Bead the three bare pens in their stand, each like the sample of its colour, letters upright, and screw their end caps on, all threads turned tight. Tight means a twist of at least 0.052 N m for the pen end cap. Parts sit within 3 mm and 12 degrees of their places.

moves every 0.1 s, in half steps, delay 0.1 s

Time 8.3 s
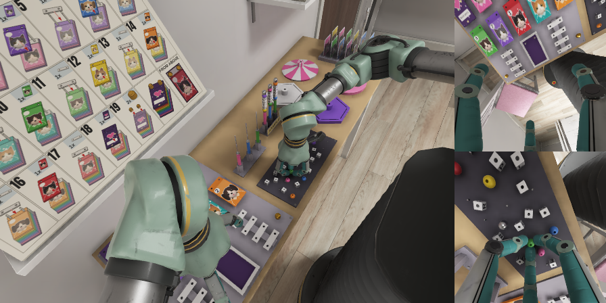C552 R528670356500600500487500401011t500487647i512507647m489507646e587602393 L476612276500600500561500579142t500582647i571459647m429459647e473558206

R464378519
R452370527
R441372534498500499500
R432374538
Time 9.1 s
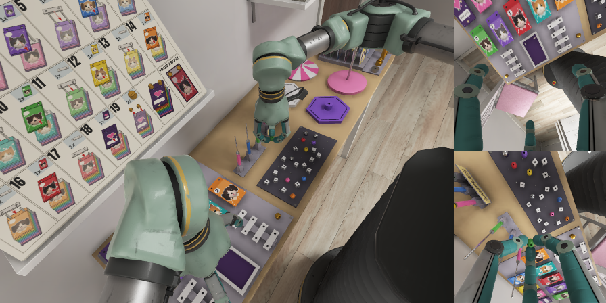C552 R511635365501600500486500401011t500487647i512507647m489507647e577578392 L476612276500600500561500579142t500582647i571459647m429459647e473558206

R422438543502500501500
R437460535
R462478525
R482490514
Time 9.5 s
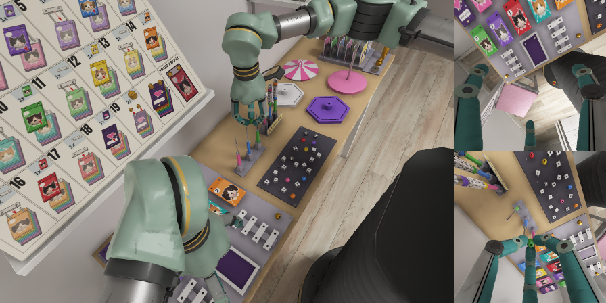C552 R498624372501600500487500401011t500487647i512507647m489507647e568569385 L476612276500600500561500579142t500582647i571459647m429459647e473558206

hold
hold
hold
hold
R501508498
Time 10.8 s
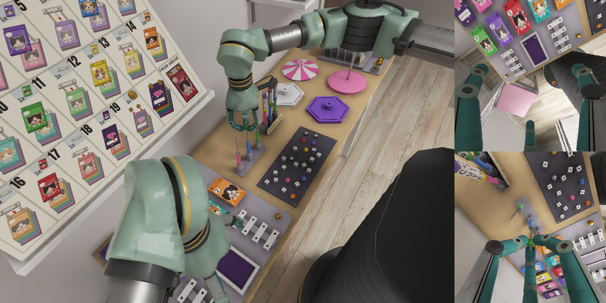C552 R495634374500600500487500401011t500487647i512507647m489507647e565574384 L476611276500600500561500579142t500582647i571459647m429459647e473558206

R506570500
R503554500
R503538500i495496497m505498498
hold
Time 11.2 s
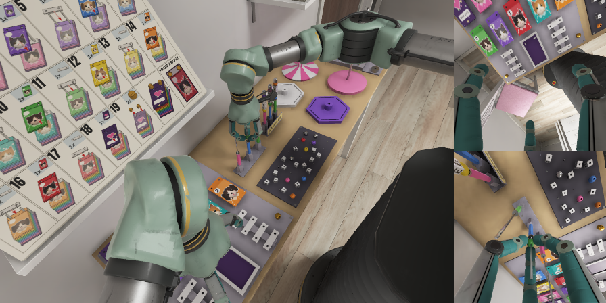C552 R495645374500600500487500401011t500487647i512507647m489507647e566581383 L476612276500600500561500579142t500582647i571459647m429459647e473558206

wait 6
R504498501
hold
hold
Rt500502499i497498499m503499499
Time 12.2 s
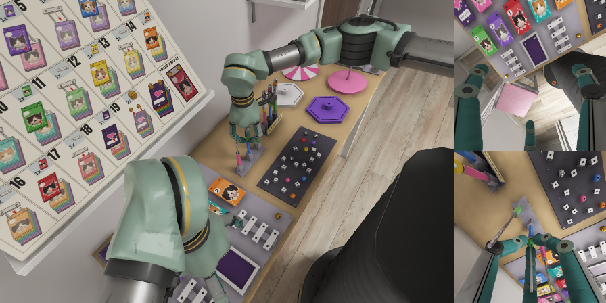C552 R495647374500600500486500401011t500487647i512507647m489507647e566583383 L476612276500600500561500579142t500582647i571459647m429459647e473558206

Rt500500501i499500500m501500500
Rt500498500i501501500m499501500
Rt500497500i502501500m497501500
Rt500496499i503502499m496502499
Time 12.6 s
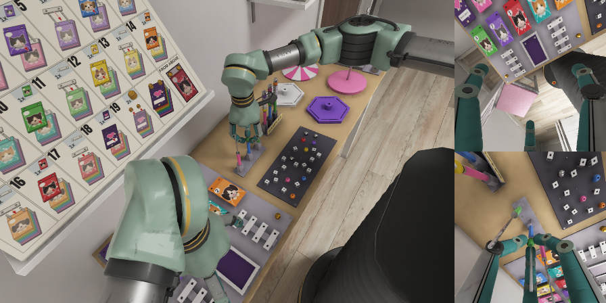C552 R495647374500600500487500401013t500486648i513507647m488508647e566583383 L476611276500600500561500579142t500582647i571459647m429459647e473558206

Ri504502500
Rt500497500i502501500m498501500
hold
R504486498
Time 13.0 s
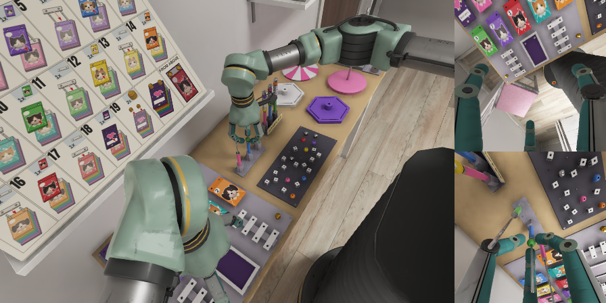C552 R495647374500600500486500401021t500481647i516509647m484509646e566583383 L476612276500600500561500579142t500582647i571459647m429459647e473558206

R504466498
R503436500
R504404501
R507384501500502500500
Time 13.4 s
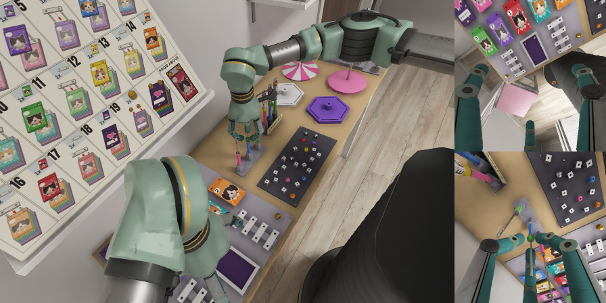C552 R495642374500600500486500401021t500481647i516509647m484509647e566581384 L476612276500600500561500579142t500582647i571459647m429459647e473558206

R513376501500506500500
R531390504500514500500
R562416509500520500500
R594444514500526500500
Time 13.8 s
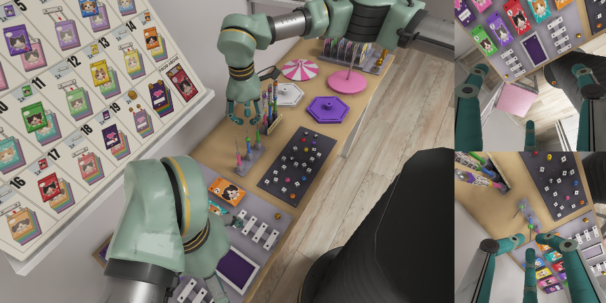C552 R497626374500600501484501401021t500481647i516509647m484509647e567569385 L476611276500600500561500579142t500582647i571459647m429459647e473558206

R620464518500528500500
R637478520498530499500
R643490519498530499500
R636516518498530499500
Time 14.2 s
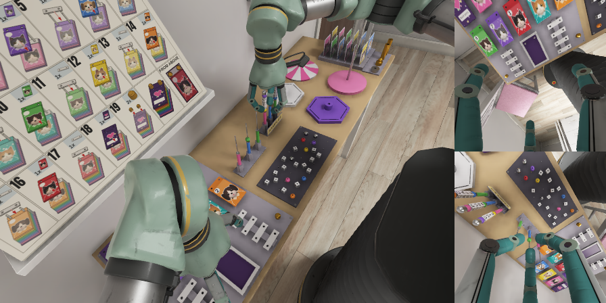C552 R515618377500600501468501405021t500481647i516509647m484509647e581566394 L476611276500600500561500579142t500582647i571459647m429459647e473558206

R617552515500530500500
R589590511498530499500
R557616508498528499500
R533632505498528499500
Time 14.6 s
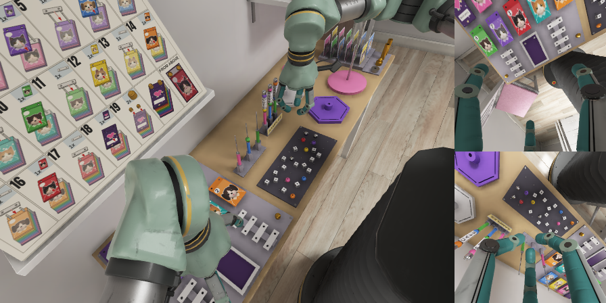C552 R532627379500600500453500412021t500481647i516509647m484509647e598572402 L477611276500600500561500579142t500582647i571459647m429459647e473558206

R517640502500530500500
R510640498500530500500
R507634498502530501500
R504618498502530501500
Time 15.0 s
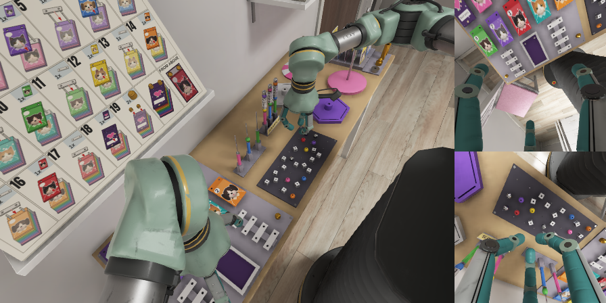C552 R535648379500600500440500420021t500481647i516509647m484509647e602586402 L476612276500600500561500579142t500582647i571459647m429459647e473558206

R504596498500530500500
R503566497500524500500
R503538500
hold
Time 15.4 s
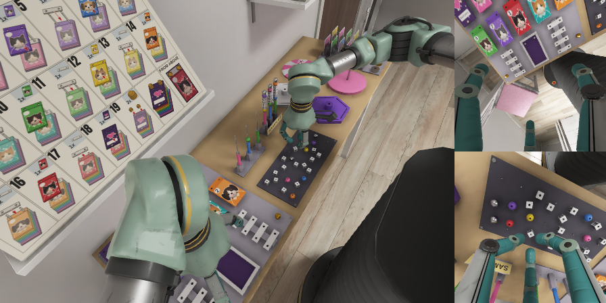C552 R536663379501600500429500430021t500481647i516509647m484509647e602597400 L476611276500600500561500579142t500582647i571459647m429459647e473558206

hold
R501498498
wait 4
R501496498
hold
hold
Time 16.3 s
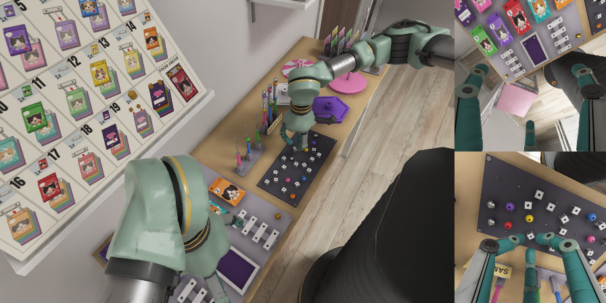C552 R535665379500600500427500431021t500481647i516509647m484509647e602599400 L476611276500600500561500579142t500582647i571459647m429459647e473558206

R500508497
R500522497
R500532497
R501536498
R501532498
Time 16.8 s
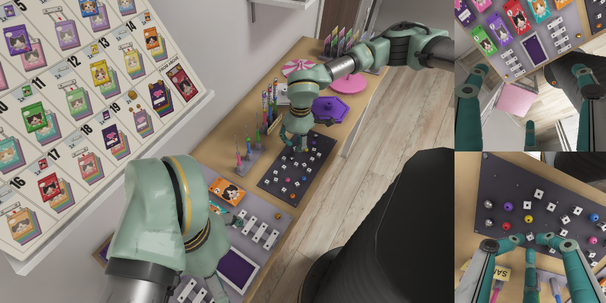C552 R535666379500600500427500431021t500481647i516509647m484509647e602600400 L476611276500600500561500579142t500582647i571459647m429459647e473558206

R501524498
R503514500
hold
hold
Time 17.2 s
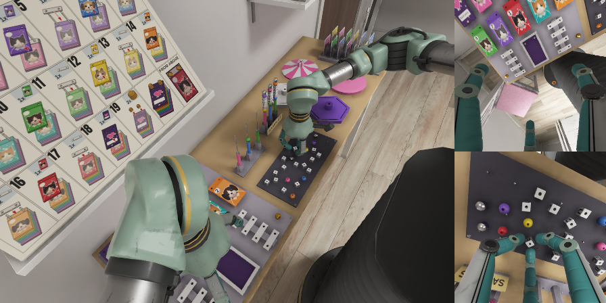C552 R535672379500600500427500431021t500481647i516509647m484509647e602603399 L476611276500600500561500579142t500582647i571459647m429459647e473558206

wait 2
Rt500505500i496498500m504498500
Rt500506500i495497500m504497500
Rt500506500m504497500
Rt500506500i495497500m505497500
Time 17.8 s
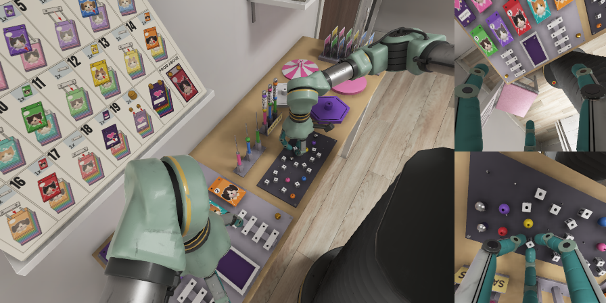C552 R535672379500600500427500431015t500485647i514508647m486508647e602603399 L476611276500600500561500579142t500582647i571459647m429459647e473558206

Rt500501500i495497500m500499500
Rt500503498i497498498m503498498
Rt500506496i493496495m508495495
Rt500507496m509495495
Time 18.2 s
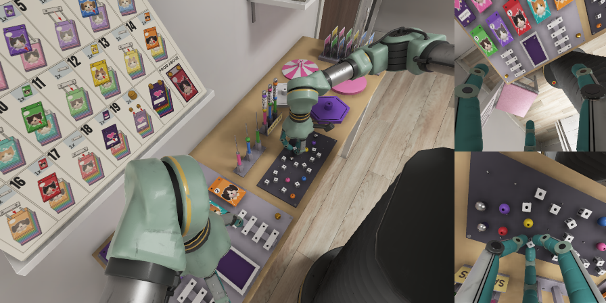C552 R535672379500600500427500431012t500486648i511506648m487508647e602603399 L476611276500600500561500579142t500582647i571459647m429459647e473558206

R501496498t500506497i495497497m507496496
R501476498500496500500t500504498i497498498m505496497
R498452499500490500500
R486418498500480500500i496498498
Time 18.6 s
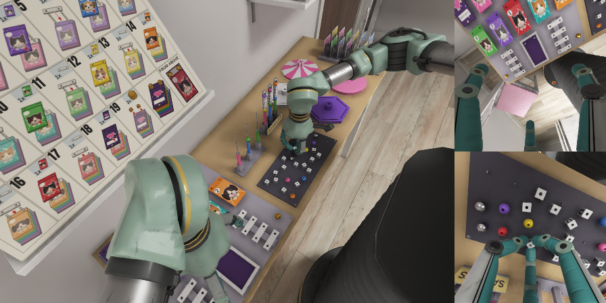C552 R535672379500600500428500431010t500487647i511506646m488508646e602603399 L476611276500600500561500579142t500582647i571459647m429459647e473558206

R473392495500472500500
R454376492500464500500
R438370488500460500500
R426372488500460500500
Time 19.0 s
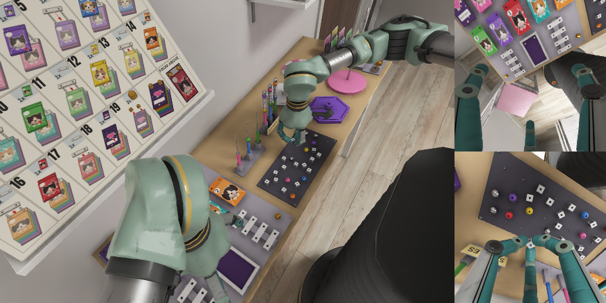C552 R532658379500600500437500422010t500487647i511506646m488508646e598594400 L477611276500600500561500579142t500582647i571459647m429459647e473558206

R414376486500460500500
R405382483500460500500
R398390482500460500500
R394402481500458500500
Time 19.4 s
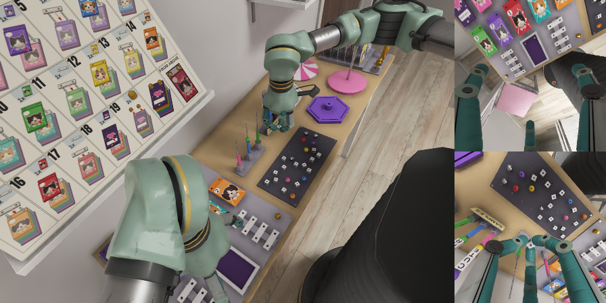C552 R519639377500600500455500411010t500487647i511506646m488508646e586580397 L476611276500600500561500579142t500582647i571459647m429459647e473558206

R393416483500458503500
R404440485500458503500
R423462488500462503500t500505498i496499498m505495497
R453480493502472501500
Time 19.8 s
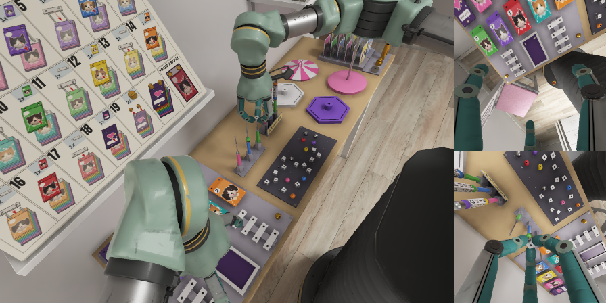C552 R502625375500600500476500403010t500487647i511506646m488508646e571569388 L476612276500600500561500579142t500582647i571459647m429459647e473558206

hold
R494494500
hold
hold
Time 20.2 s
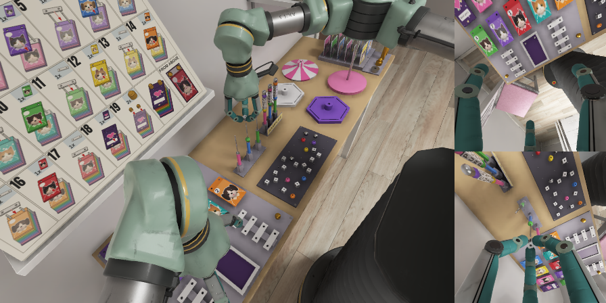C552 R496623374500600500488500401010t500487647i511507646m488507646e566567383 L476612276500600500561500579142t500582647i571459647m429459647e473558206

hold
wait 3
R506500500
hold
Ri497498499
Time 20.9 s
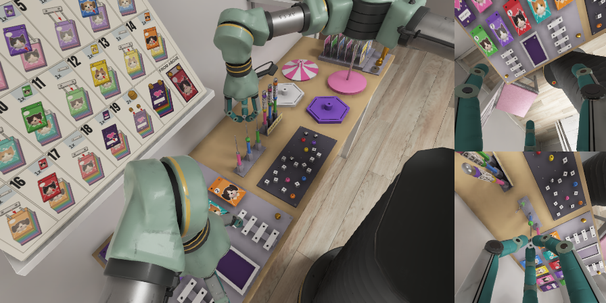C552 R495623374500600501488501401010t500487647i511507646m488507646e566567383 L476611276500600500561500579142t500582647i571459647m429459647e473558206

hold
hold
R504508501500490500500
R506520502500482500500
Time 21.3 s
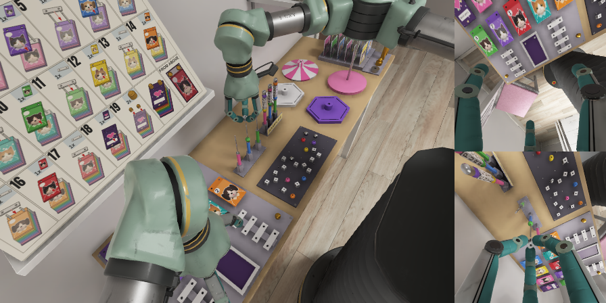C552 R496623374500600501488500401011t500487647i511506646m488507646e566567383 L476612276500600500561500579142t500582647i571459647m429459647e473558206

R506526502498482499500
R504530501m506494497
R503544500i496497498
R504562498t500506498
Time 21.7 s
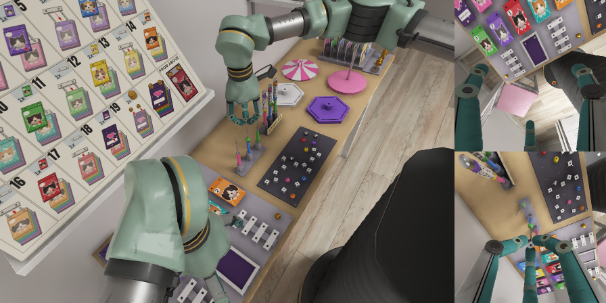C552 R496627374500600500496500400011t500487647i511506646m488507646e566569384 L476611276500600500561500579142t500582647i571459647m429459647e473558206

R503578500
R504580501
R504566501
R504544501
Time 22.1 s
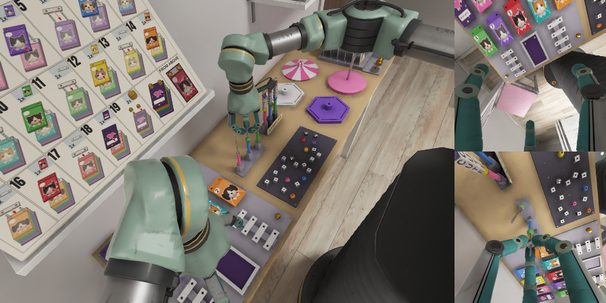C552 R496638374501600500497500400010t500487647i511506646m488507647e566576384 L476612276500600500561500579142t500582647i571459647m429459647e473558206

R503522500
hold
hold
hold
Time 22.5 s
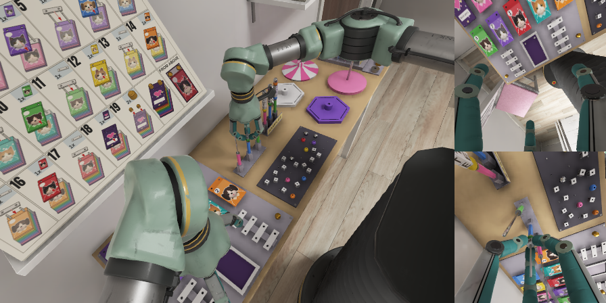C552 R496644374501600500497500400010t500487647i511506646m488507647e566580384 L476611276500600500561500579142t500582647i571459647m429459647e473558206

hold
Rt500503498i498499499m503497498
Rt500499500i499500500m501500500
Rt500498500i501501500m499501500
Rt500497500i503501500m497501500
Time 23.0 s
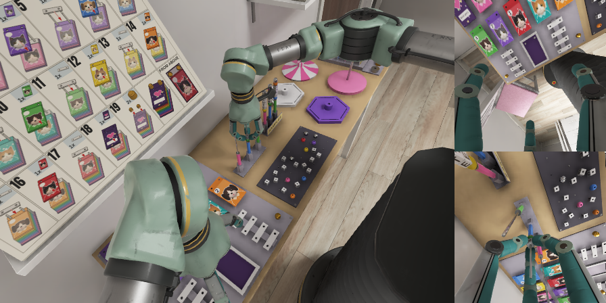C552 R496644374501600500497500400011t500486647i511506647m487507647e566580384 L476611276500600500561500579142t500582647i571459647m429459647e473558206

Rt500497500i504502500m496502500
Rt500496500i504502500m496502500
Ri503502500m498501500
hold
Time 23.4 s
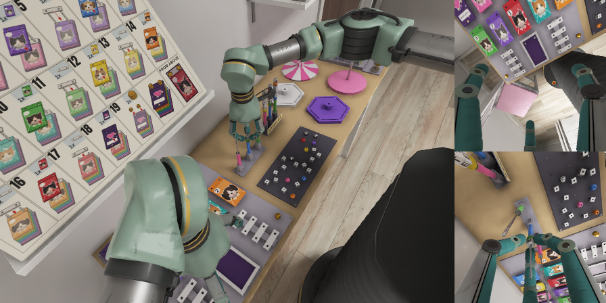C552 R496644374501600500497500400018t500483647i514507647m484509647e566580384 L476612276500600500561500579142t500582647i571459647m429459647e473558206

hold
Rt500500499
R503486500
R503466500m501500500
R503434500
R504402501
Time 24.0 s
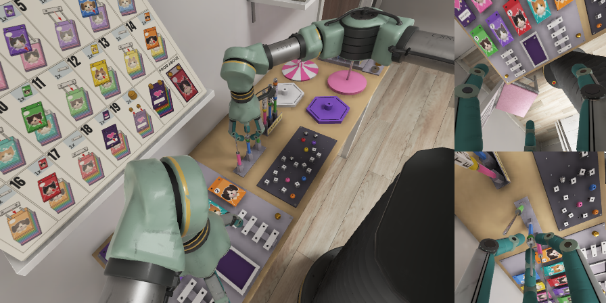C552 R496642374501600500497500400022t500481646i516509646m483510647e566579384 L476612276500600500561500579142t500582647i571459647m429459647e473558206

R515390498500506500500
R534398495500514500500e524448515
R565422490500524500500
R598450488500530500500
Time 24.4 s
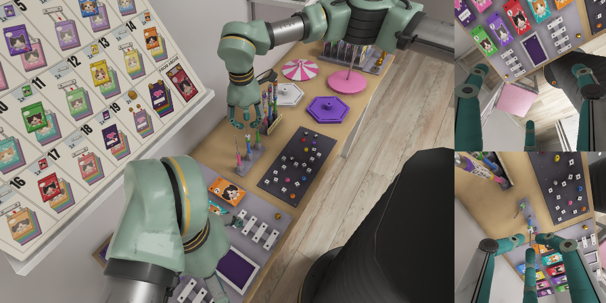C552 R497628374500600500494500400021t500481646i516509646m484510647e567569385 L476612276500600500561500579142t500582647i571459647m429459647e473558206

R621484487500532500500
R631518485500534500500
R615556487500534500500
R584592489500534500500
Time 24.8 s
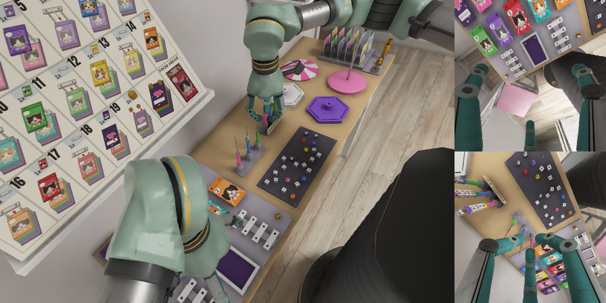C552 R510622372500600500480500402021t500481646i516509646m484510647e580569394 L476611276500600500561500579142t500582647i571459647m429459647e473558206

R553622491498532499500
R529638494498532499500
R517642496500532500500
R510638498500534500500
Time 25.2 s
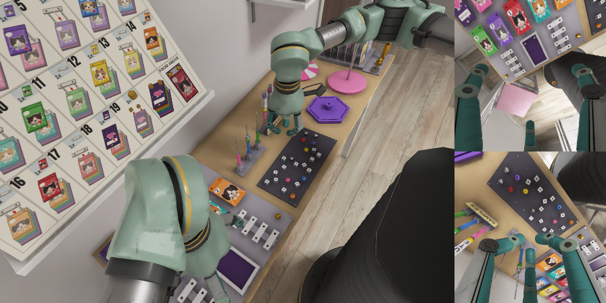C552 R523639370500600500461500408021t500481646i516509646m484510647e588582398 L476611276500600500561500579142t500582647i571459647m429459647e473558206

R507622498500534500500
R504600498500534500500
R503570500500528500500
hold
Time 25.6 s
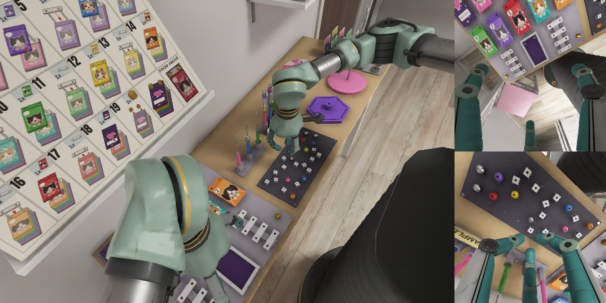C552 R524660370501600500445500416021t500481646i516509646m484510647e589596396 L476611276500600500561500579142t500582647i571459647m429459647e473558206

hold
hold
hold
hold
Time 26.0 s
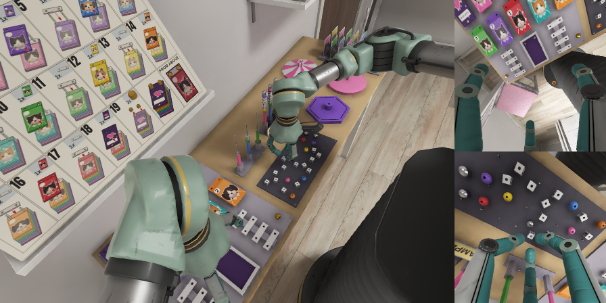C552 R524665370501600500439500421021t500481646i516509646m484510647e590599395 L476611276500600500561500579142t500582647i571459647m429459647e473558206

R503510497
R503522497
R503534497
R501536498
R502530501
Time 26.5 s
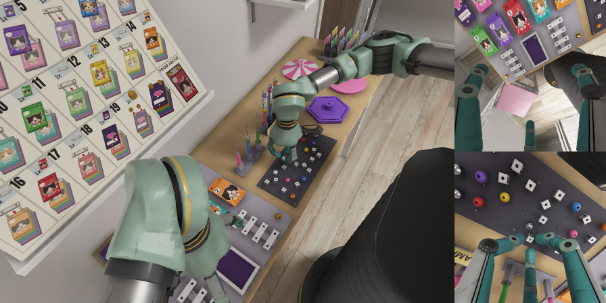C552 R524668370501600500439500421021t500481646i516509646m484510647e590601395 L476611276500600500561500579142t500582647i571459647m429459647e473558206

R503522500
R503512500
hold
hold
